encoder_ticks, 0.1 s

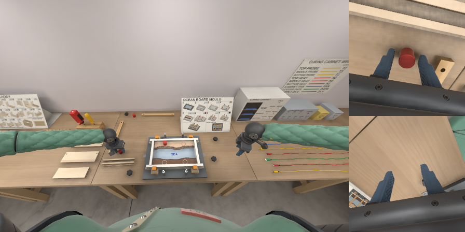R joints 89 76 -124 127 -114 62 -12, 501 -413 141, 0 0 -100, -93 36 0, 51. L joints 68 67 -110 113 62 -57 -123, 553 405 23, 0 0 -100, -2 100 0, 45. Torso joints 932. Base. Head 0 46. Camera 142 0 832, 69 0 -72, 0 -100 0
3055,2916,633,3497,748,2755,1913,51,2819,2813,792,3337,2754,1399,653,45,932,0,0,2048,2047,2569

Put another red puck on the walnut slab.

3055,2915,633,3496,748,2755,1913,51,2819,2812,792,3337,2755,1398,652,5,932,0,0,2048,2048,2567
